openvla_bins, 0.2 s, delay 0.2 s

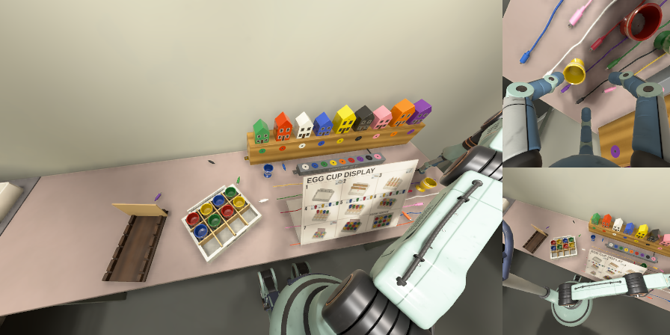R 766 18 699, 3 58 81, -45 -72 53, 76, tips 0 -46 147, 40 23 147, -40 23 146. Base. Camera 685, 0 -60 -80

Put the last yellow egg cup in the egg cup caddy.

130 131 129 128 128 128 137 128 128 128 128 128 128 128 128 128 128 128 128
